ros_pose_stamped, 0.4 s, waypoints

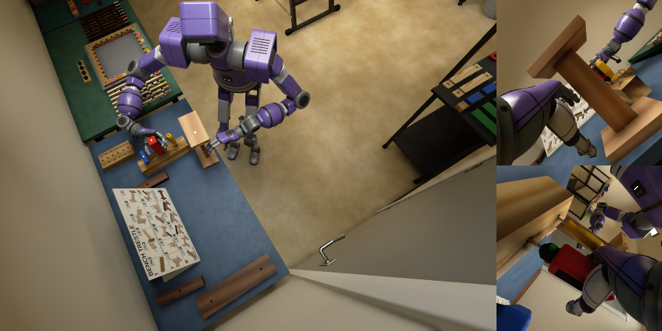R 485 -235 985, 81 59 -4, -59 81 0, 61, tips 15 9 124, 21 84 125, 4 84 125, -13 85 122. L 384 29 923, 51 -40 -76, -43 64 -64, 90, tips 15 5 124, 21 -99 126, 4 -100 125, -13 -100 122. Base. Camera 864 396 2111, -34 -15 -93, -25 97 -6
right_pose: {position: {x: 0.4846, y: -0.2347, z: 0.9849}, orientation: {x: -0.225, y: 0.684, z: 0.214, w: 0.660}}
right_gripper: {position: 0.0606}
right_thumb: {thumb_x: 0.0148, thumb_y: 0.0086, thumb_z: 0.1240}
right_index: {index_x: 0.0210, index_y: 0.0842, index_z: 0.1252}
right_middle: {middle_x: 0.0039, middle_y: 0.0842, middle_z: 0.1250}
right_ring: {ring_x: -0.0126, ring_y: 0.0847, ring_z: 0.1215}
left_pose: {position: {x: 0.3836, y: 0.0285, z: 0.9229}, orientation: {x: -0.304, y: 0.886, z: -0.294, w: 0.190}}
left_gripper: {position: 0.0900}
left_thumb: {thumb_x: 0.0153, thumb_y: 0.0055, thumb_z: 0.1244}
left_index: {index_x: 0.0212, index_y: -0.0993, index_z: 0.1256}
left_middle: {middle_x: 0.0040, middle_y: -0.0997, middle_z: 0.1255}
left_ring: {ring_x: -0.0128, ring_y: -0.0995, ring_z: 0.1219}
base: {forward: 0.0000, left: 0.0000, turn_left: 0.000}

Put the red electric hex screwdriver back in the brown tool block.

right_pose: {position: {x: 0.4847, y: -0.2347, z: 0.9855}, orientation: {x: -0.225, y: 0.685, z: 0.214, w: 0.659}}
right_gripper: {position: 0.0608}
right_thumb: {thumb_x: 0.0149, thumb_y: 0.0087, thumb_z: 0.1239}
right_index: {index_x: 0.0206, index_y: 0.0840, index_z: 0.1249}
right_middle: {middle_x: 0.0038, middle_y: 0.0836, middle_z: 0.1247}
right_ring: {ring_x: -0.0129, ring_y: 0.0850, ring_z: 0.1214}
left_pose: {position: {x: 0.3798, y: 0.0298, z: 0.9215}, orientation: {x: -0.293, y: 0.879, z: -0.297, w: 0.233}}
left_gripper: {position: 0.0898}
left_thumb: {thumb_x: 0.0154, thumb_y: 0.0054, thumb_z: 0.1244}
left_middle: {middle_x: 0.0040, middle_y: -0.0999, middle_z: 0.1255}
left_ring: {ring_x: -0.0128, ring_y: -0.0997, ring_z: 0.1219}
base: {forward: 0.0003, left: 0.0002, turn_left: 0.000}
